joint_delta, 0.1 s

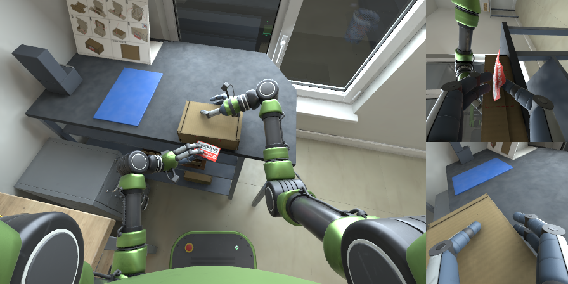R joints -4 21 87 73 -103 43, 625 14 909, 43 71 -56, 80 -58 -13, 55, tips 0 -37 146, 12 35 146, -12 35 147. L joints 6 -16 119 42 -84 -73, 441 51 872, 38 -92 -8, 4 11 -99, 16, tips 0 16 143, 12 -16 144, -12 -18 144. Torso joints 552. Base. Head 0 60. Camera 98 0 1541, 50 0 -87, 0 -100 0

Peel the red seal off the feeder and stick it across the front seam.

R498497501489501498485t500505499i500500500m500491499 L518528446562539356497t500496500i500502500m500503500 B500500500 E499500
